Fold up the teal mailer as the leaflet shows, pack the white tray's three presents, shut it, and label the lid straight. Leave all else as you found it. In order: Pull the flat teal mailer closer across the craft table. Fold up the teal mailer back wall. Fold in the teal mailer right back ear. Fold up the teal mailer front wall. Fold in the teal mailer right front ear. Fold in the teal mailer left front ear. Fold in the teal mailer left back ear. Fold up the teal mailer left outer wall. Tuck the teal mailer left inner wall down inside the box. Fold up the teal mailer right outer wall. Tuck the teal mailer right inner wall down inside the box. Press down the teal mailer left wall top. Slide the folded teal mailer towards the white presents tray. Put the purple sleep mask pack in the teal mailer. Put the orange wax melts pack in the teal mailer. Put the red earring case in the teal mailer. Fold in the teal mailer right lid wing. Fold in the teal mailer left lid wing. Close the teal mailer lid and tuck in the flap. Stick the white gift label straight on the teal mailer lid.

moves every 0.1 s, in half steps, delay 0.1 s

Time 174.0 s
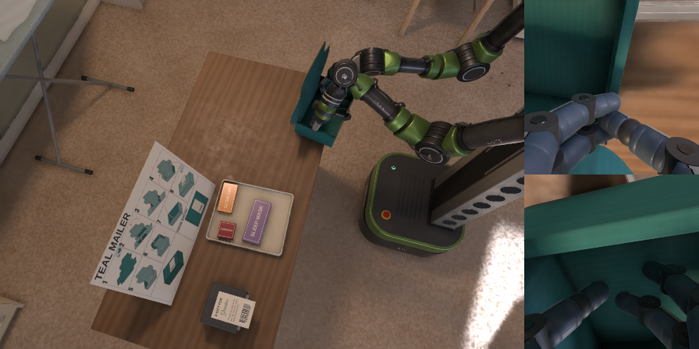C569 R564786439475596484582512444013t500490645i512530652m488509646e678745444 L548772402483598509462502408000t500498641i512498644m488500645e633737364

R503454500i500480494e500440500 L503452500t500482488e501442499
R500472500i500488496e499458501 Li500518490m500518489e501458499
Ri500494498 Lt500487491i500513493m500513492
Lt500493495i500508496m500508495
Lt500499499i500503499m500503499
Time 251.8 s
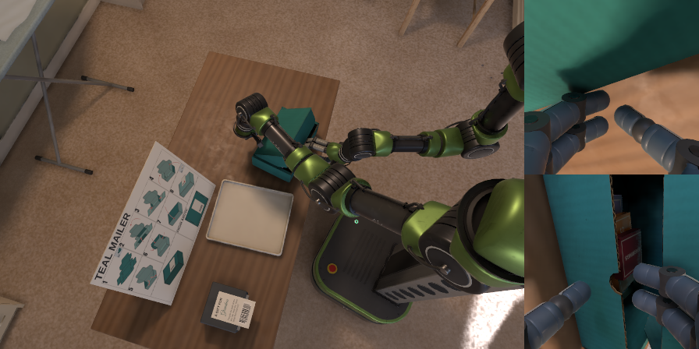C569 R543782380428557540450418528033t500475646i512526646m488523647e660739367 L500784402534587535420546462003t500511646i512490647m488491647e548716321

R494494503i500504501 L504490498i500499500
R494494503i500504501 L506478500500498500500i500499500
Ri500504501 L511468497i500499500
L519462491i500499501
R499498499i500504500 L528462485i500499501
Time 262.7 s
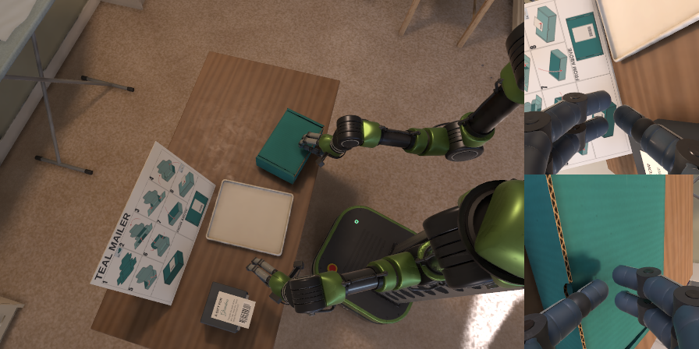C569 R539778384436567538442426534003t500489646i512509646m488509647e650740366 L498763275429553547536584460003t500510646i512491647m488491647e612736279

R500500500 L512502481
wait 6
L503498500
Rt500499500
Rt500500501
Rt500500501 L503500500
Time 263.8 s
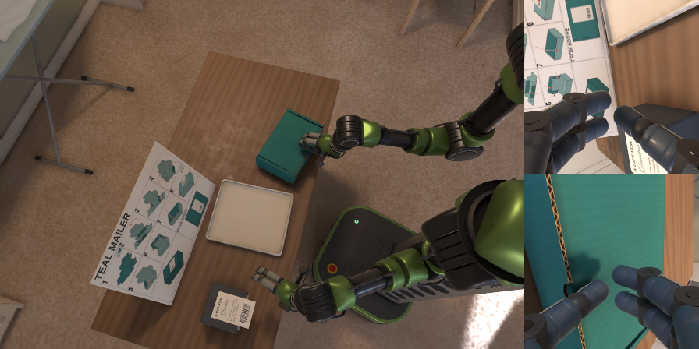C569 R539778384436567538442426534003t500489646i512509646m488509647e650740366 L499763272427552544538585462003t500510646i512491647m488491647e613736281

Rt500501500
Rt500500499
hold
R500494500
R496464502501498501500
R490434505503492500500
R481430512513470498500
R468444520520444496500
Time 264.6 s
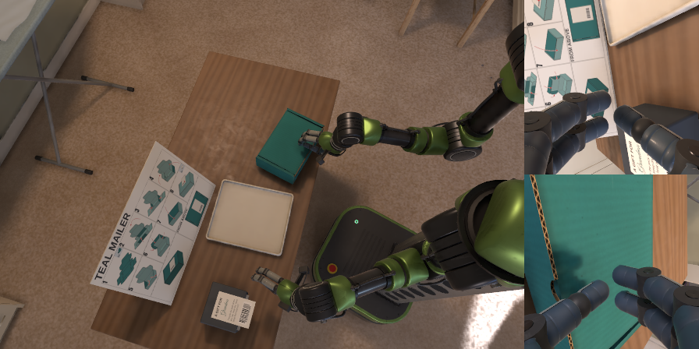C569 R537771384434566536441425530003t500489645i512509646m488509647e648740366 L499763272427552544538585462003t500510646i512491647m488491647e613736281

R460468526528424493500
R455480529531414493500
R452488529534412493500
R452490529532410494500
R452490529534410493500
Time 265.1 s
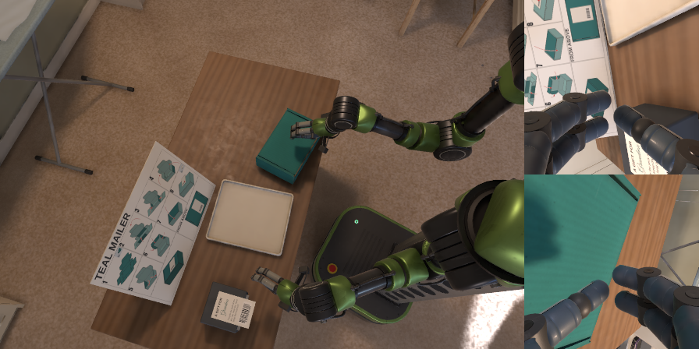C569 R528767389425565510434427481003t500489645i512509646m488509647e641740367 L499763272427552544538585462003t500510646i512491647m488491647e613736281

R452490529535408494500
R449490529535408494500
R449490529534408493500
R449490529534410493500
R449488529534410493500
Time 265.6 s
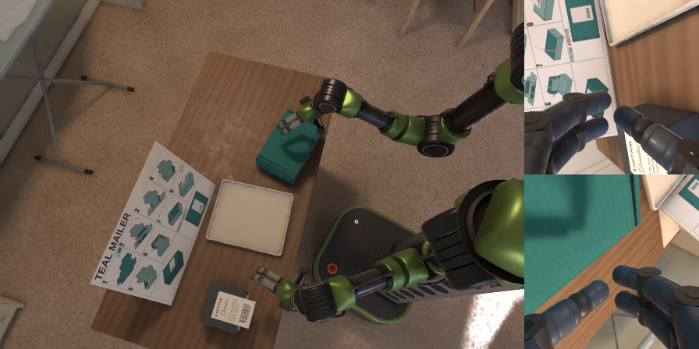C569 R518765394432570479459440432003t500489645i512509646m488509647e629738371 L499763272427552544538585462003t500510646i512491647m488491647e613736281

R449488527532410494500
R448488528532410494500
R448488528534410496500
R450490528532414494500
R464492519525436496500
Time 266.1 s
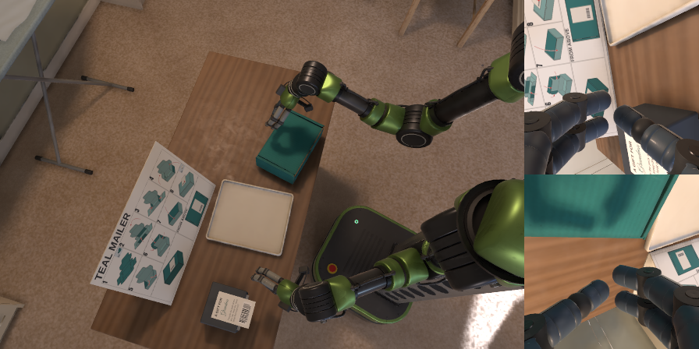C569 R508763399454579460506458409003t500489645i512509646m488509647e614734377 L499763272427552544538585462003t500510646i512491647m488491647e614736281

hold
hold
R501496501 L503498500
hold
hold
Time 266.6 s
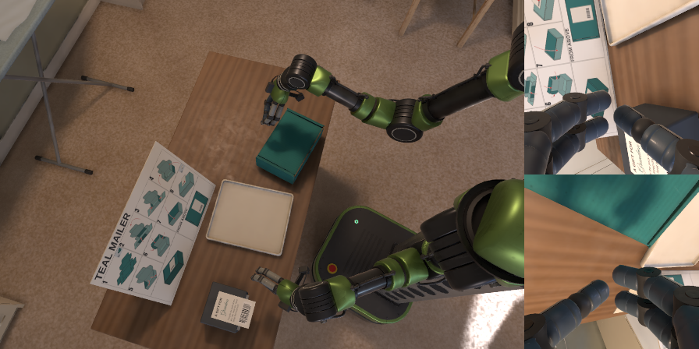C569 R506763400462583458521464409003t500489645i512509646m488509647e609732379 L499763272427552544538585462003t500510646i512491647m488491647e614736281

B500499500
B496491500
B490478501
B483464503
B479454503
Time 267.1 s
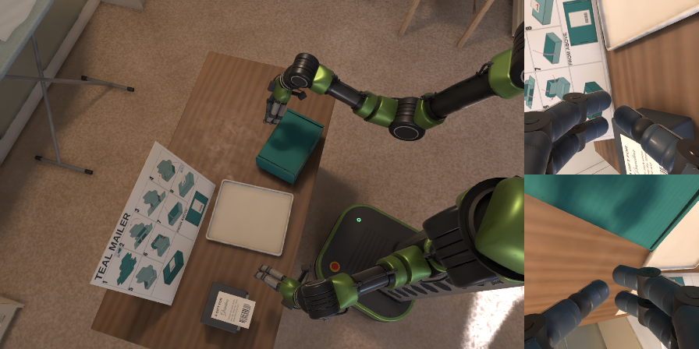C569 R511763404463583459521464409003t500489645i512509646m488509647e617732384 L505764276427552544538585463003t500510646i512491647m488491647e621735286

B478450503
B480454503
B484465503
B491480501
hold
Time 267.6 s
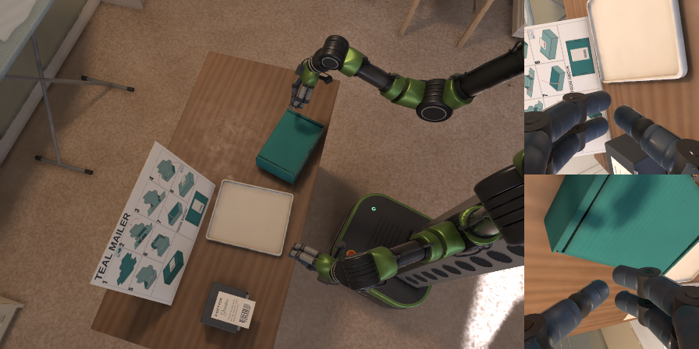C569 R531763418462582458522463410003t500489645i512509646m488509647e634732396 L527763289426552543538585462003t500510646i512491647m488491647e639736298

hold
hold
hold
hold
hold
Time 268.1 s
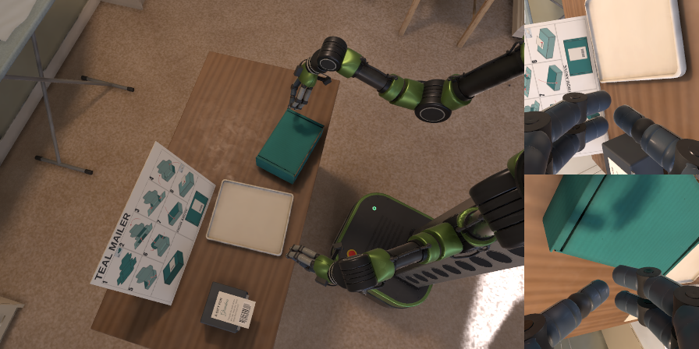C569 R529763416462583458522464409003t500489645i512509646m488509647e634732396 L524764288427552544538585463003t500510646i512491647m488491647e639736298

hold
hold
hold
hold
hold
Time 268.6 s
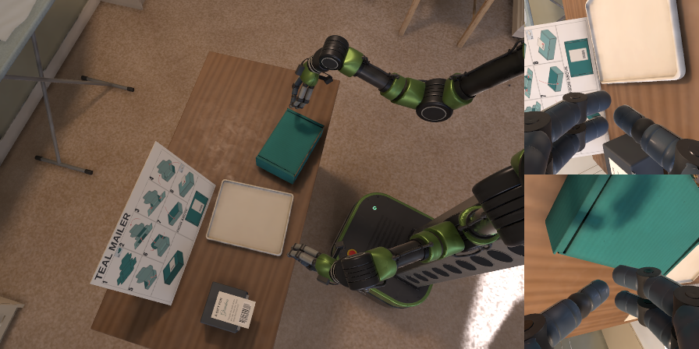C569 R530763416462583458522464409003t500489645i512509646m488509647e634732396 L525763288427552543538585463003t500510646i512491647m488491647e639736298

hold
hold
L484516458508492512500t500504500i500496500m500496500
L465534414517484523500t500512500i500488500m500488500
L450550376526476534500
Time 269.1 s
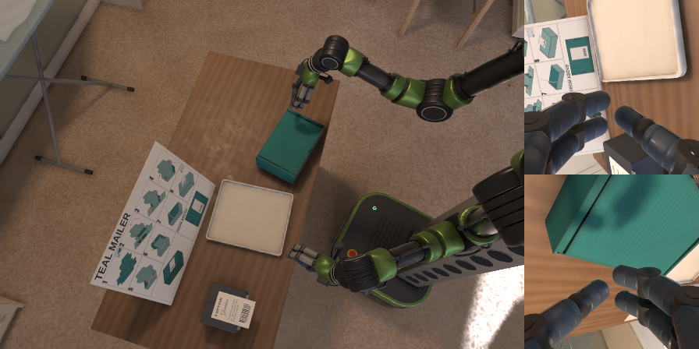C569 R530763417462583458522464409003t500489645i512509646m488509647e634732396 L523765284423548543535587467010t500514646i512487647m488487647e638736300

L444556363527474538500
L444558357529472540500
L442558356527470541500
L442558356527470541500
L447554362527472538500
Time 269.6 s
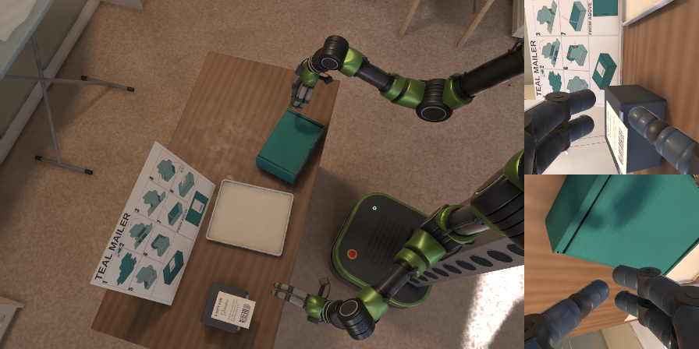C569 R530763416462583458522464409003t500489645i512509646m488509647e634732396 L510776258408518535515598490026t500522646i512479647m488479647e622739298

L461540397518478527500
L480522439511486515500
L493508475
hold
hold
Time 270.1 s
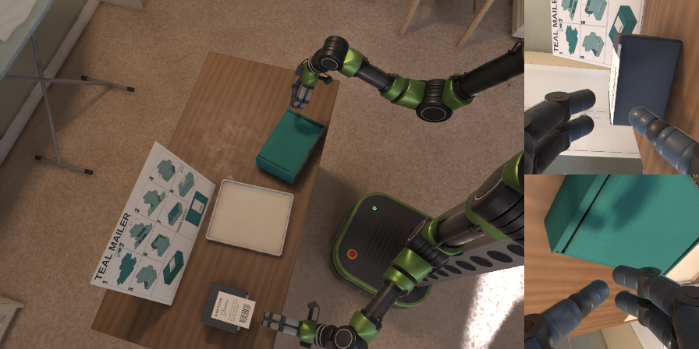C569 R530763416462583458522464409003t500489645i512509646m488509647e634732396 L505781244404504527504600499026t500522646i512479647m488479647e615740291

hold
L485502505t500496500i500504500m500504500
L468504509t500495499i500505499m500504499
L453506514500498500500t500497500i500503500m500503500
L448506515t500494498i500505498m500505498
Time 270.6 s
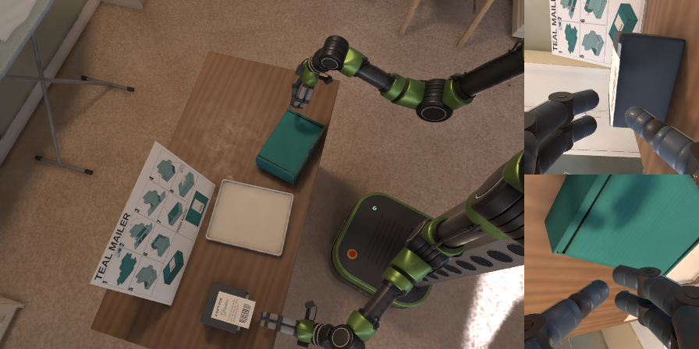C569 R530763416462583458522464409003t500489645i512509646m488509647e634732396 L501781245404504527504600499019t500518645i512483647m488482646e613740290

L446506515t500489496i500509497m500509497
L448506512500498500500t500501500i500499500m500500501
L464504510m500497502
L479502505i500495502
Lm500498500
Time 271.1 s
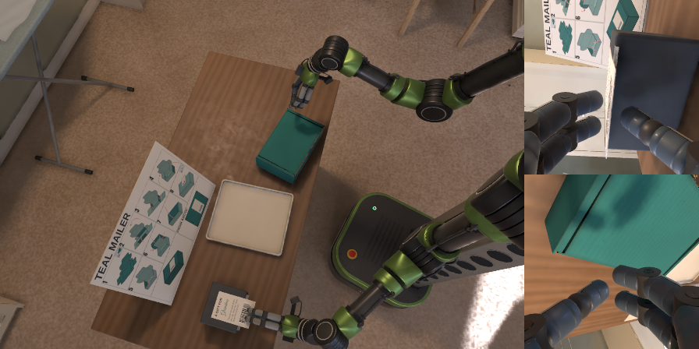C569 R530763416462583458522464409003t500489645i512509646m488509647e634732396 L492783248403504525504600499017t500518645i512483646m488484647e610740287

Lt500501501
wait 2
Lt500495500i500505500m500505500
hold
Lt500495500i500505500
Lt500495500i500505500m500505500
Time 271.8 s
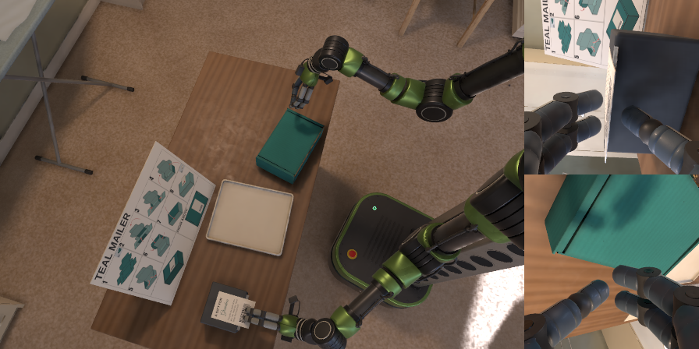C569 R530763416462583458522464409003t500489645i512509646m488509647e634732396 L492783248403504525504600499011t500515646i512486647m488487646e610740286

Lt500495500i500505500m500505500
Lt500495500i500506500m500505500
Lt500495500i500506500m500505500
Lt500499499i500502499m500501499
Lt500495497i500505497m500504498
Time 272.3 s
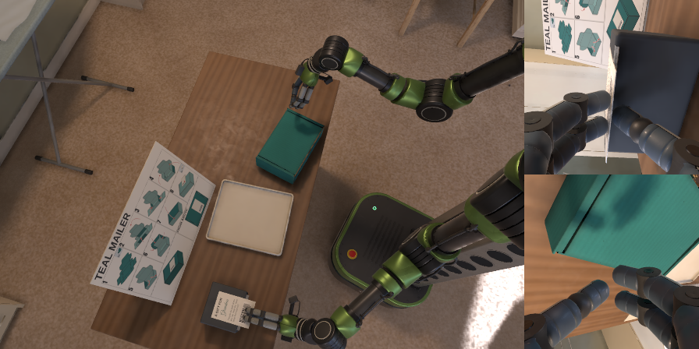C569 R530763416462583458522464409003t500489645i512509646m488509647e634732396 L492782248403504525504600499000t500508646i512492648m488492647e610740286

Lt500490494i500509495m500509495
Lt500487493i500512494m500512495
Lm500511495
Li500512495m500511495
hold
L514496499
L531490493
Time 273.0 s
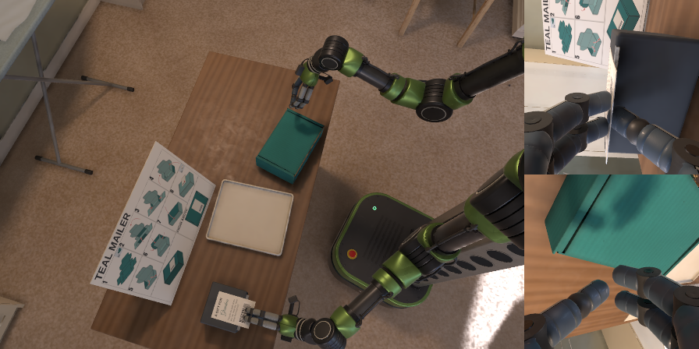C569 R530763416462583458522464409003t500489645i512509646m488509647e634732396 L492782248403504525504600499000t500506644i512493646m488493646e610740286

L548484489
L564480486
L566476484
L562476486
L559476486
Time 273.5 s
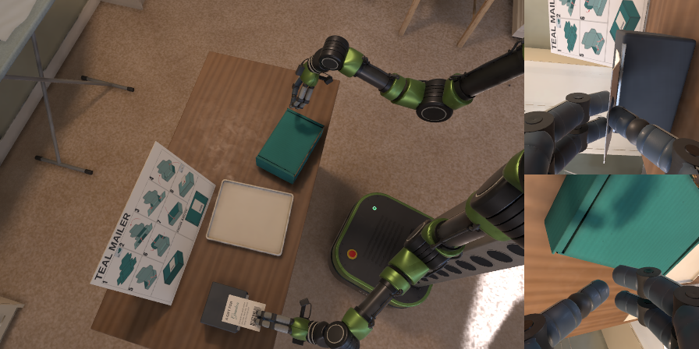C569 R530763416462583458522464409003t500489645i512509646m488509647e634732396 L502779245403504525504600499000t500505643i512493646m488493646e614740291

L559478486
L560478484
L562478486
L549458493
L527426509
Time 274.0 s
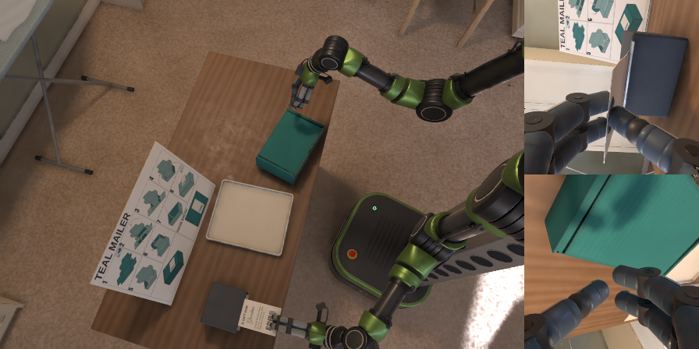C569 R530763416462583458522464409003t500489645i512509646m488509647e634732396 L513775242403504525504600499000t500505643i512493646m488493646e618740296

L498410538500502500500
L472420575497504497500
L454444607497510494500
L447466624494514489500
L443480632494518486500
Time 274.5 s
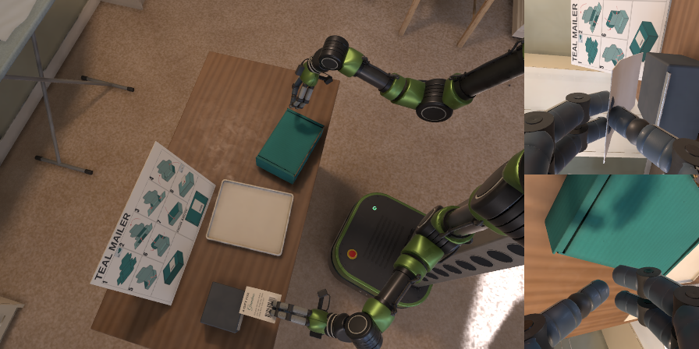C569 R530763417462583458522464409003t500489645i512509646m488509647e634732396 L508762256405507529507600497000t500505643i512493646m488493646e624739299

L441486633494520483500
L440488635494520483500t500490496i500512494m500511495
L437490635494520483500
L440490637492520482500
L446490640492520482500
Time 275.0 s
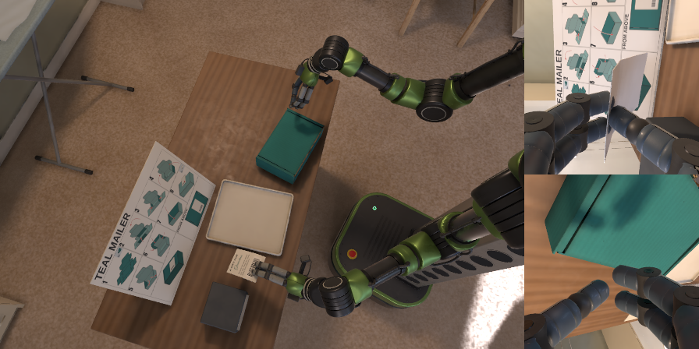C569 R530763416462583458522464409003t500489645i512509646m488509647e634732396 L496760283410520540518598491000t500505644i512493646m488493646e624739293

L459490641492520482500
L476492646494518483500
L496494647495514487500
L516496647
L532496646500506497500
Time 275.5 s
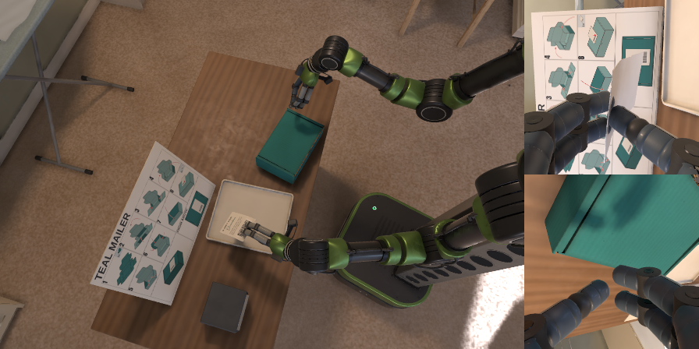C569 R530763416462583458522464409003t500489645i512509646m488509647e634732396 L492759311417531547526595484000t500505644i512493646m488493646e619740289

L548496644
L560496639
L570498634
L577496629
L584496625
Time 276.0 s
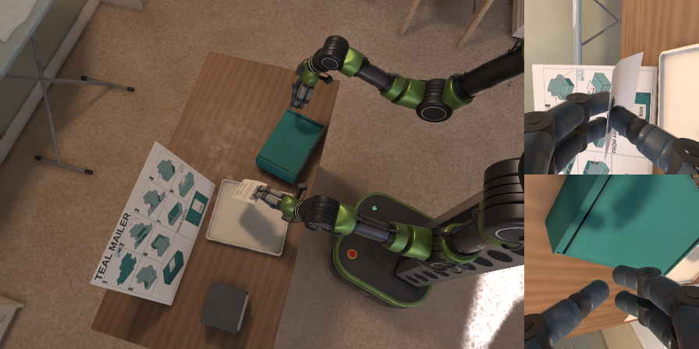C569 R530763416462583458522464409003t500489645i512509646m488509647e634732396 L503759338418531548527595484000t500505644i512493646m488493646e624739285

L588496623
L591496623
L592496622
L591496623
L589496622
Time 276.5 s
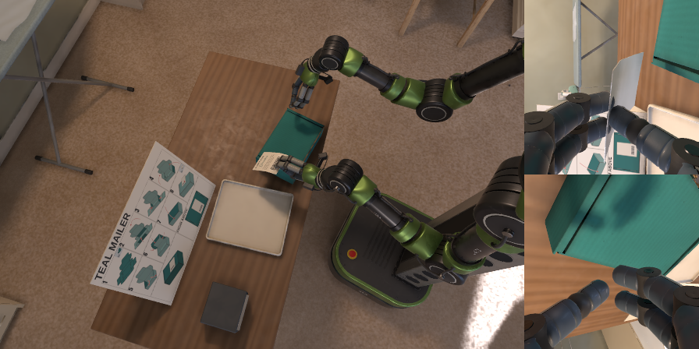C569 R530763416462583458522464409003t500489645i512509646m488509647e634732396 L520759362418531548526595484000t500505644i512493646m488493646e623739279

L589498622
L579506621
L560516619
L537522599
L520516564
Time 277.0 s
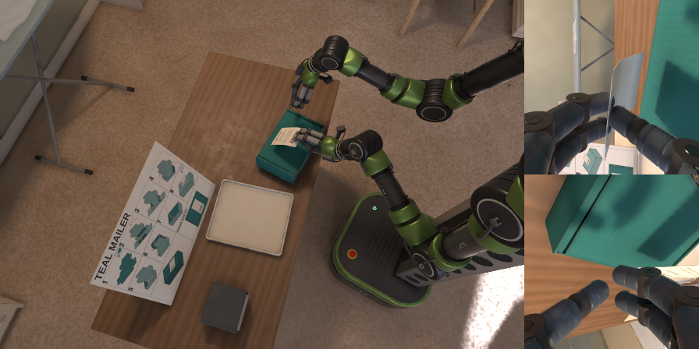C569 R530763417462583458522464409003t500489645i512509646m488509647e634732396 L534761385418530548526595484000t500505644i512493646m488493646e615740285

hold
hold
hold
hold
hold
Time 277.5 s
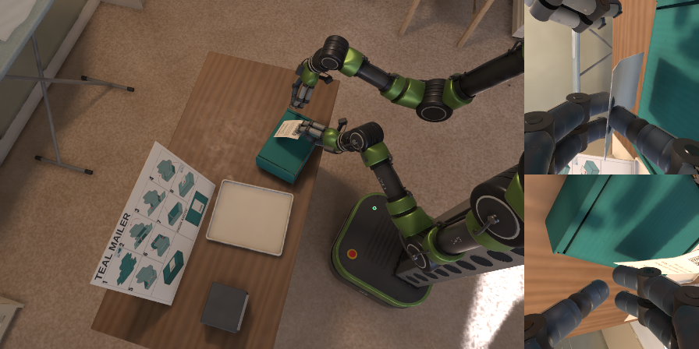C569 R530763416462583458522464409003t500489645i512509646m488509647e634732396 L535762388418531549526595484000t500505644i512493646m488493646e614740287

hold
hold
L500500497
hold
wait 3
R476508470 L507502507
